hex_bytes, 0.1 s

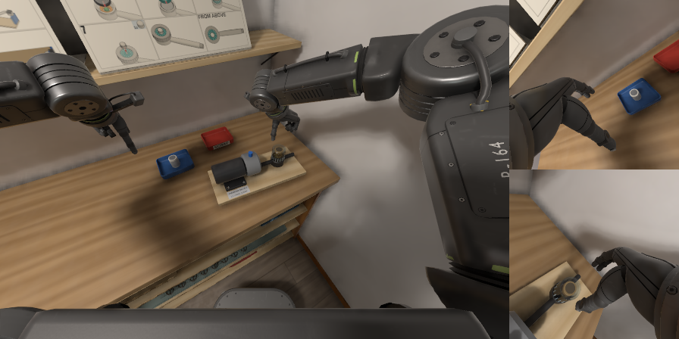R 94 367 464, 0 100 -1, 78 1 63, 67, tips 13 0 105, 20 79 106, 5 79 105, -8 34 56, -18 33 50. L -334 298 347, 0 100 0, 63 0 -78, 81, tips 13 11 103, 20 -89 104, 5 -90 105, -8 -34 56, -18 -33 50. Base. Head 0 50. Camera 545, 0 77 64, 100 0 0

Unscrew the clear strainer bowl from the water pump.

8037FA8777FE8078B22B3800800800800800800800800800800800800800800800800800800800800800000800800800800800800800800800800800800800800800800800800800800
